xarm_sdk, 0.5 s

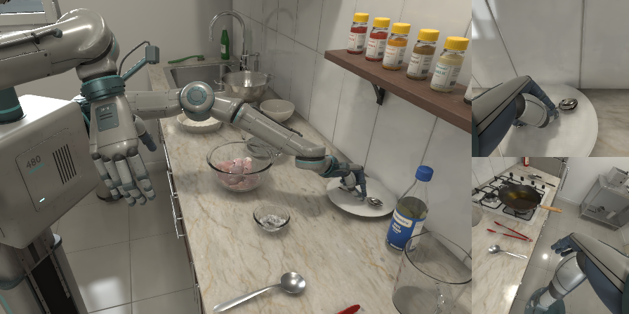R 415 -45 1228, 14 36 -92, 42 -87 -27, 93, tips 15 -10 122, 21 103 119, 4 105 123, -13 105 119, -28 101 98. L 805 404 939, 52 -11 -85, -43 -89 -15, 0, tips 16 -41 123, 17 -57 121, 7 -34 71, -8 -29 64, -17 -31 57. Camera 713 -445 1545, -28 80 -52, 94 33 0
right.set_servo_cartesian([414.6, -44.8, 1227.5, -163.6, -16.0, 21.3])
right.set_gripper_position(850)
right.move_thumb(14.8, -9.7, 122.0)
right.move_index(21.3, 103.4, 119.1)
right.move_middle(3.9, 105.1, 122.9)
right.move_ring(-12.6, 105.4, 119.5)
right.move_little(-28.4, 101.5, 98.4)
left.set_servo_cartesian([805.3, 403.8, 939.0, -170.2, -30.7, -30.9])
left.set_gripper_position(0)
left.move_thumb(15.8, -41.4, 123.2)
left.move_index(16.5, -57.0, 121.2)
left.move_middle(7.2, -33.5, 71.3)
left.move_ring(-7.5, -29.0, 63.6)
left.move_little(-17.1, -31.1, 56.5)

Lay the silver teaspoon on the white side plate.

right.set_servo_cartesian([414.5, -44.9, 1227.7, -163.6, -16.0, 21.3])
left.set_servo_cartesian([805.3, 403.8, 931.1, -170.1, -30.7, -30.9])
left.move_thumb(16.5, -52.2, 119.3)
left.move_index(17.4, -49.6, 119.4)
left.move_middle(7.4, -33.0, 70.2)
left.move_ring(-7.8, -29.2, 62.4)
left.move_little(-16.5, -31.1, 57.3)
